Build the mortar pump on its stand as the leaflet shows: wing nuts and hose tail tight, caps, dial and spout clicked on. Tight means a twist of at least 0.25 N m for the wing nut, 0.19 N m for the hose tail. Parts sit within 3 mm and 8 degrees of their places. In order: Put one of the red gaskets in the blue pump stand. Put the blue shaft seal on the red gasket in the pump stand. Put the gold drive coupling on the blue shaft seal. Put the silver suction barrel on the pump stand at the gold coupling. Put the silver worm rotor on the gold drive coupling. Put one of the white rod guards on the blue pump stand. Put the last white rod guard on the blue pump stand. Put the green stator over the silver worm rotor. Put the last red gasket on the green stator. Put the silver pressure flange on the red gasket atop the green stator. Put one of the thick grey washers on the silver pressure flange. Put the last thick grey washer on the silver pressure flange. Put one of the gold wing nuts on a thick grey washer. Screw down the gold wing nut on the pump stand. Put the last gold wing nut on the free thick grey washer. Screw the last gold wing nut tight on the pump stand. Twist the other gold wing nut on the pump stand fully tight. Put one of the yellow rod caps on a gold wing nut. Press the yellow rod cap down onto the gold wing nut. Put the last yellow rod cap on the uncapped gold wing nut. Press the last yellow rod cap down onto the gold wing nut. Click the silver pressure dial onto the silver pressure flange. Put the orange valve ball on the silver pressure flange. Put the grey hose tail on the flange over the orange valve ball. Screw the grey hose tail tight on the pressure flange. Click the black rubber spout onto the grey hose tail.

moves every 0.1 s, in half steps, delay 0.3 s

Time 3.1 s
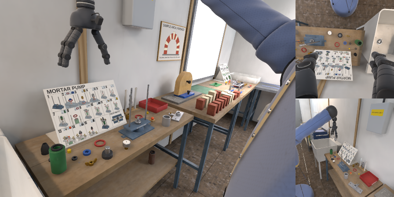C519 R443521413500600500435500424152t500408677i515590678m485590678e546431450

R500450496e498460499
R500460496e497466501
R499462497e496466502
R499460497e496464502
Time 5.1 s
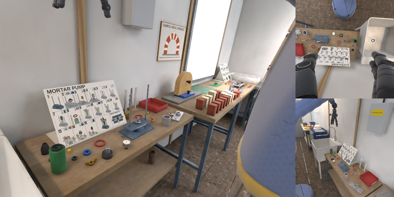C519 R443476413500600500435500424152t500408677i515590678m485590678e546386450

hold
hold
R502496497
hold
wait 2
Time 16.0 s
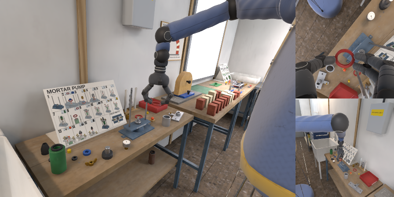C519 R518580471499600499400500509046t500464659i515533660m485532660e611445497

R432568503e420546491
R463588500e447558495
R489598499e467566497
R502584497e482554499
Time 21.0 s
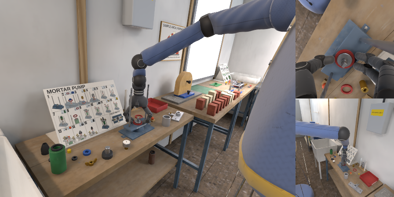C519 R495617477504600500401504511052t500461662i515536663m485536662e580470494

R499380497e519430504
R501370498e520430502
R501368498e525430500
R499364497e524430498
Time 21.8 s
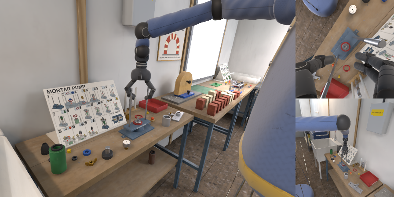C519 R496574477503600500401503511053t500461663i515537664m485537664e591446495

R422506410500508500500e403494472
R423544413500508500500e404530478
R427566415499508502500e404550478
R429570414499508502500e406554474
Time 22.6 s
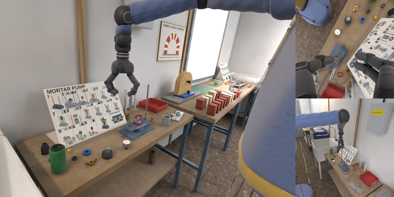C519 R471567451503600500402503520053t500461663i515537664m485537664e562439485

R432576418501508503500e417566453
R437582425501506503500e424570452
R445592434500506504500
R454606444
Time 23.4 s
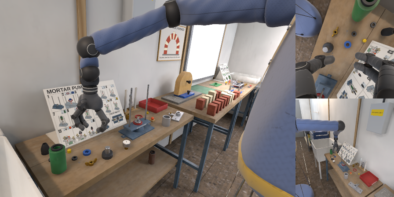C519 R444600420501600500404501529053t500461663i515537664m485537664e526467465

R500528500
R503508499501500503500
hold
hold
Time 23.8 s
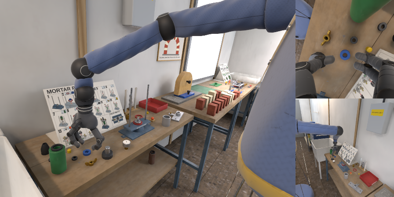C519 R439622415501600500405501530053t500461663i515537664m485537664e521481459

Rt500502498i500497497m500497497
R499502497t500506496i500495497m500495497
R499506497i500495497
R499508497t500503498i500496499m500496499
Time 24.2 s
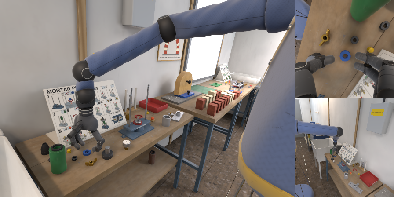C519 R440623415500600500405500530053t500461663i515537664m485537664e522482460

R501508498i500497499m500496499
R502510497
R501510498t500502500i500500499m500500499
R499510497i500499500m500499500
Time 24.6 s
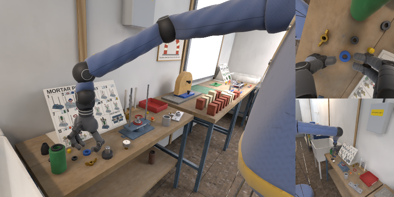C519 R439624415500600500405500530042t500467659i515532660m485532661e522483459

R499508497t500502500
R500508496
R502508497
R501508498
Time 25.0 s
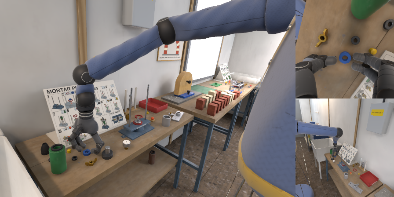C519 R439627415500600500405500530039t500468659i515530659m485530660e522485459

R501508498
R499508497
R499506497
R501498498
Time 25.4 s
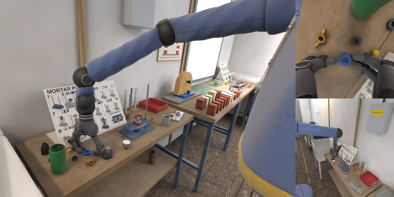C519 R440629415500600500405500530037t500469659i515529660m485529660e521487458

Ri500500501m500501501
hold
hold
hold
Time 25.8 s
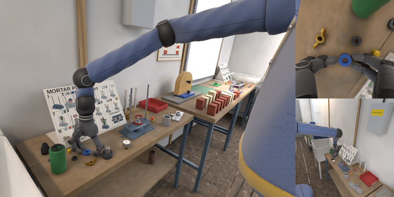C519 R440630415500600500405500530037t500469658i515529660m485528660e521488458

hold
Rt500505500i500495500m500495500
hold
Ri500495500m500495500
Rt500498500i500499500m500495500
Rt500499500m500499500
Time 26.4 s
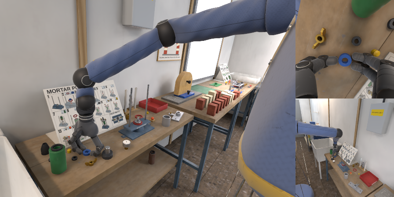C519 R439630415500600500405500530032t500472659i515527660m485526660e521488458

Rt500501499i500498499m500499499
Rt500503498
Rt500502499
Rt500503500i500498500m500498500
R501494498
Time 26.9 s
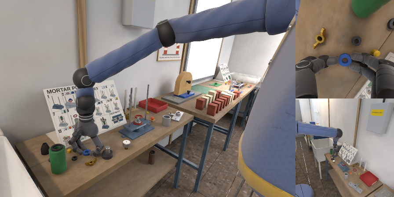C519 R440630415500600500405500530030t500472658i515525660m485524660e521488458

R501486498
R501474498t500503499i500497499m500497499
R504456498
R513438501
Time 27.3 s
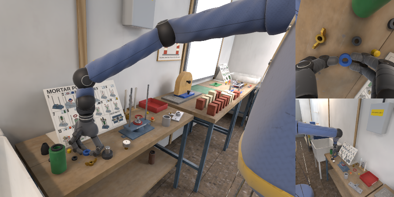C519 R440630415500600500405500530028t500473658i515524660m485524660e522488458

R537420507500498500500i500497499e529448535
R566416514t500504499i500496499m500497499e548440550
R589428521501496498500e564450557
R607446526499496497500e578464561
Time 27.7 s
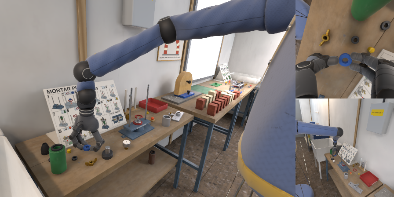C519 R441621416499600500405499530028t500473659i515524660m485523660e524483461

R611452531499496497500e588464564
R611458535499496497500e591468559
R611460543499496497500e599468556
R604456552499496497500e606466553
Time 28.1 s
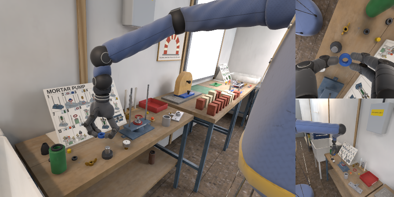C519 R459606420499600501404499528027t500474659i515524660m485523660e538471474

R602460560499494497500e612466550
R598462567e614470542
R588460575499496497500e616470538
R587464582499496497500e622474532
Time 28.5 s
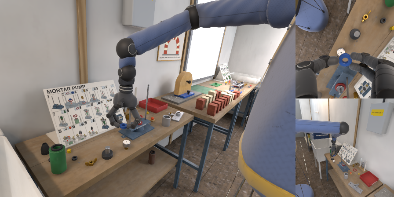C519 R482597430499600501403499525027t500474659i515524660m485523660e560463487

R580460587501496498500e619472526
R580468589e615478520
R572462592501496498500
R556468587
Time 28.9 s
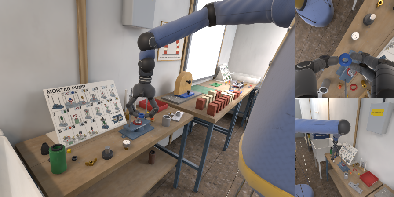C519 R502589446499600500402499522027t500474659i515524660m485523660e586455495

R510470579501498498500
R460480562501498498500e479488497
R421494538e434494495
R408512519e417506492
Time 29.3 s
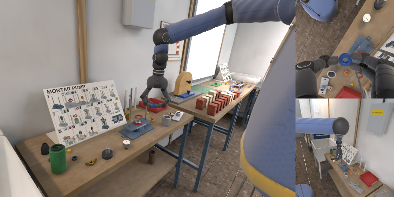C519 R518582465499600500402499519027t500474659i515524660m485523660e610451498

R417540513e414526490
R437564510e429542492
R466586504e455556495
R489590499e471558498
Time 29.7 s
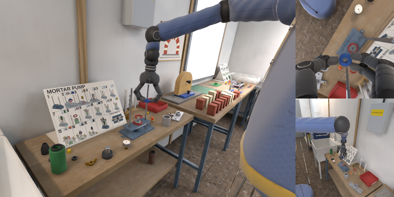C519 R504582476500600499402500518027t500474659i515524660m485523660e599450497

R500570496e487546502
R500540496
R503530495
R499512497
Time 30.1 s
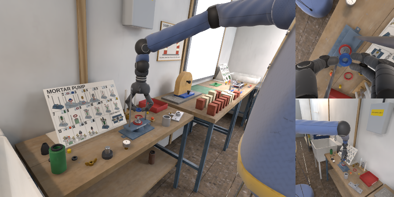C519 R496599478501600500402501518027t500474659i515524660m485523660e587460495

hold
hold
hold
R501498498
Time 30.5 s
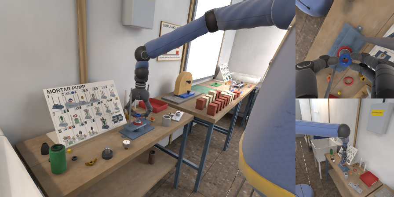C519 R495606477500600500402500518027t500474659i515524660m485523660e586464495

R503498499499500502500
R504500498
R504502498
R501506498
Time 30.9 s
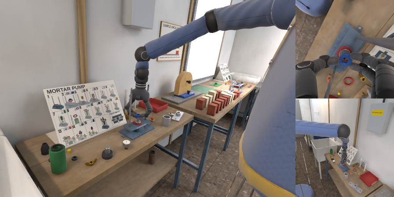C519 R495606477500600500402500518027t500474659i515524660m485523660e586464495

R499508497
R499508497
R499506497
R501506498
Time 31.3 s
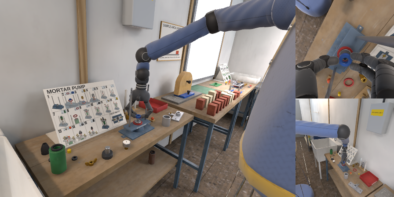C519 R496608478499600500402499518027t500474659i515524660m485523660e587465495

R502508497
R500508496
R499508497
R499508497
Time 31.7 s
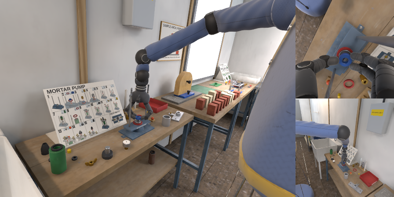C519 R496610478499600500402499518027t500474659i515524660m485523660e587466495

R499510497
R499508497
R501508498e492504498
R501506498
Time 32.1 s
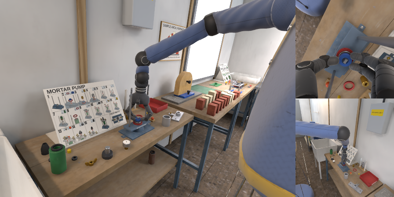C519 R496613477499600500402499518027t500474659i515524660m485523660e586468495

R501496498
hold
hold
hold
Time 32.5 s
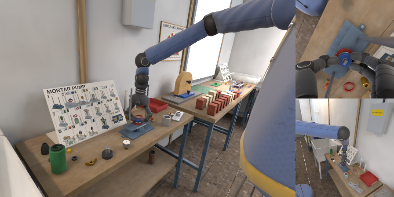C519 R496614478499600500402499518027t500474659i515524660m485523660e585468495

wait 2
Rt500503499i500497499
Rt500501500i500499500m500499500
Rt500499500i500501500m500501500
R500498496t500498500i500502500m500502500
Rt500497500i500503500m500504500
Rt500497500i500503500
Rt500498500i500503500m500503500
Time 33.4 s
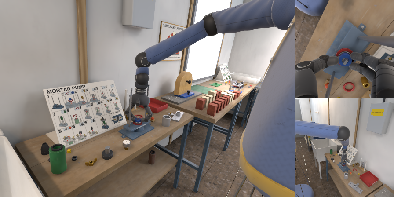C519 R496614478499600500402499518029t500473659i515525661m485524660e585468495

hold
R501496498
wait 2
R499480497
R499466497t500501500
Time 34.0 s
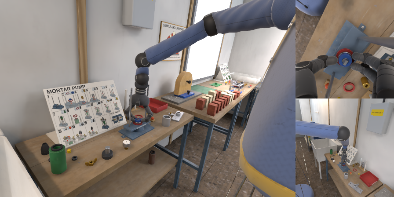C519 R496614477499600500402499518036t500470659i515528661m485528660e585468495

R501462498
R502468497
R499478497
hold
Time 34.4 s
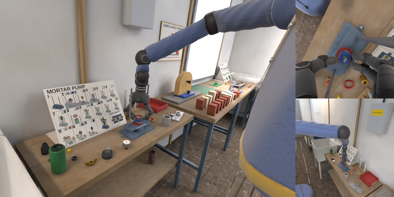C519 R496610477499600500402499518036t500470659i515529661m485528660e586467495

hold
hold
Rt500499500
Rt500493507i500507507m500508507
